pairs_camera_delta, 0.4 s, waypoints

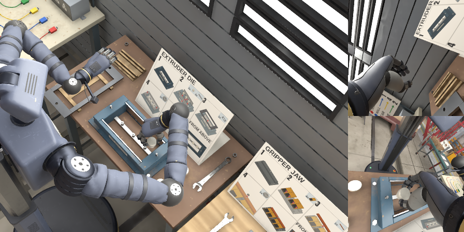R -92 102 1884, -6 49 87, -99 7 -11, 31, tips 15 20 124, 24 66 125, 6 66 125, -10 43 56, -22 42 51. L -269 -238 1988, 24 -38 89, -74 53 42, 20, tips 15 -29 124, 21 -64 125, 4 -64 125, -12 -65 121, -28 -66 109. Base. Camera 2677, 6 -49 -87

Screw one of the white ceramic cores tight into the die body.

R: position x=-27 y=-5 z=+40 rotation rx=+0.5 ry=-3.0 rz=-4.6 grip=-15 thumb thumb_x=+1 thumb_y=+15 thumb_z=-3 index index_x=-1 index_y=-7 index_z=-2 middle middle_x=+0 middle_y=-7 middle_z=-3 ring ring_x=+0 ring_y=-1 ring_z=+0 little little_x=+0 little_y=+0 little_z=+0 | L: position x=+0 y=+0 z=+0 grip=-1 thumb thumb_x=+0 thumb_y=+0 thumb_z=+0 ring ring_x=+0 ring_y=+0 ring_z=+0 little little_x=+0 little_y=+0 little_z=+0 | base forward=+0 left=+0 turn_left=+0.0
